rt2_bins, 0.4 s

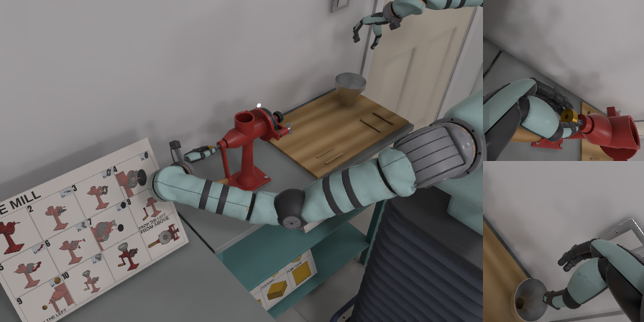R 542 -207 1112, 10 0 -99, 98 16 10, 44, tips 12 11 104, 20 68 105, 5 67 105. L 523 423 1010, -1 -100 -2, -82 -1 58, 17, tips 12 -24 104, 20 -53 105, 5 -54 106. Base. Camera -228 931 1779, 58 -47 -67, -63 -77 0

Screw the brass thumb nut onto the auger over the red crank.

0 128 128 128 128 128 128 116 128 128 128 128 128 128 128 128 128 128 123 128 128 128 128 247 128 128 128 128 128 128 128 128 128 128 128 128
